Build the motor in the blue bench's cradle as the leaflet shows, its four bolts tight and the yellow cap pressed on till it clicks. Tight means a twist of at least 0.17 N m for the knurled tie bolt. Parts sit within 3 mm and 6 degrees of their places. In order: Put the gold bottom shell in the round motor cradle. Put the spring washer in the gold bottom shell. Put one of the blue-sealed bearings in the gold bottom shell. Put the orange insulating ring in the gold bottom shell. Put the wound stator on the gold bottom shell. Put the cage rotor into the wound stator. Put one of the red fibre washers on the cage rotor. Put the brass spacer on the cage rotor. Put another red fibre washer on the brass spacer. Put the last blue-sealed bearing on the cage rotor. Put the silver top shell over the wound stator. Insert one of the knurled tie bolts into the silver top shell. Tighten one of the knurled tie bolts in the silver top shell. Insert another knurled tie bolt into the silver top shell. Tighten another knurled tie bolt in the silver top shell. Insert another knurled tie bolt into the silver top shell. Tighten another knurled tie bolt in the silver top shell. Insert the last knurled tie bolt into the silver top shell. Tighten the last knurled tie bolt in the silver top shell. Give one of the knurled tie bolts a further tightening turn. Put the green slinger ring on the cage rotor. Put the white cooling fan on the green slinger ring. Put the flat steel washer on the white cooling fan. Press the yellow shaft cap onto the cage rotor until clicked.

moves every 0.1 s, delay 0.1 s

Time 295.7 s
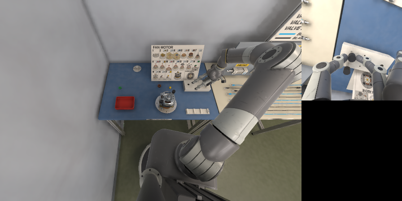C562 R619696396500600500403500475022t500477676i530624657m500522678r470625657e602567318

Ri500492506m500477491r500492506
Rt500516494i500492506r500492506
Rt500514495i500492506m500479492r500492506
Ri500492505r500492505
Rt500513495i500492505m500480492r500492505
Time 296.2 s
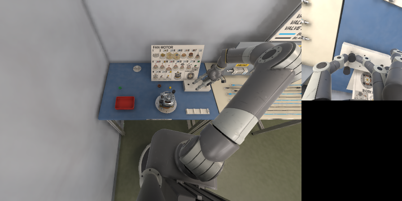C562 R619696396500600500403500475018t500478675i530612667m500520677r470613667e602567318

Ri500492505r500492505
Rt500513496i500492505m500481493r500492505
Ri500492504r500493504
R500493500t500512496
R500481500
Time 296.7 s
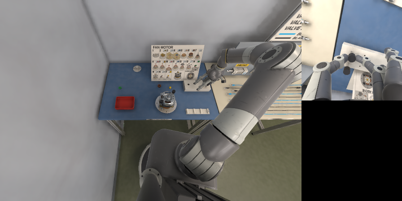C562 R619696396500600500403500475018t500478675i530600674m500520677r470601674e602567318

R496470497t500511496i500497501m500483494r500498501
R489462493t500510496m500484494
R479463487
R468469480499499500500t500509497m500485495r500499500
R460477475499494500500r500499500
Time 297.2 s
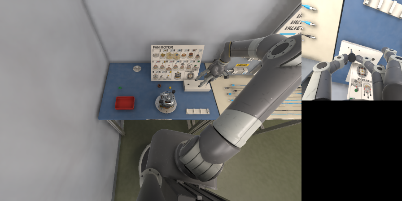C562 R614680393500600501403500475018t500479675i530595676m500520677r470598675e597556312

R457483473499486501500r500499500
R455488472499479501500m500486495r500498501
R455491472500475500500
R455492472500474500500t500508497
R454493471499473501500
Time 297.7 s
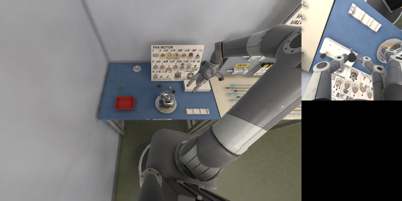C562 R591671378501600501414501448019t500478675i530595676m500521678r470596676e587540300

R454495471499473501500
R455497472499473501500e489488485
R455498472499474500500
R455499472499476500500
R455500472499482501500
